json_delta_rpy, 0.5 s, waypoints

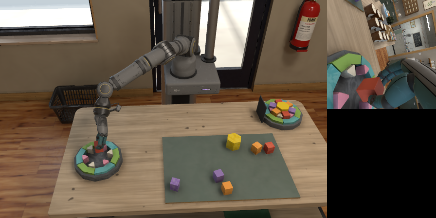R 608 -390 96, 22 -38 -90, 96 26 12, 27, tips 13 18 104, 20 57 105, 6 58 105. Base. Camera 1418 -148 974, -75 2 -66, 4 100 -1

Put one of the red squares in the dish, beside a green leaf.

{"arm": {"position": {"x": -5.0, "y": -10.6, "z": -6.8}, "grip": 0.15, "thumb": {"thumb_x": 1.1, "thumb_y": 12.1, "thumb_z": -2.5}, "index": {"index_x": -1.0, "index_y": -6.7, "index_z": -1.8}, "middle": {"middle_x": -0.3, "middle_y": -4.4, "middle_z": -1.1}}, "base": {"forward": 0.0, "left": -0.8, "turn_left": 0.0}}
